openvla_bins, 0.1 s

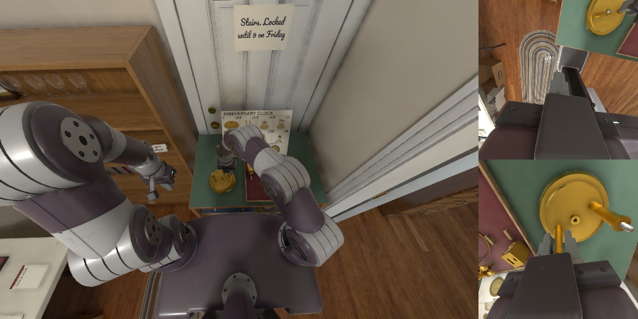R -64 74 925, 2 54 84, -100 -4 4, 27. L -270 103 622, 1 53 85, 100 -4 1, 0. Base. Camera 901, -1 -54 -84

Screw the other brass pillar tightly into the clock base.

128 128 128 128 127 126 72 128 128 128 128 128 128 0 128 128 128
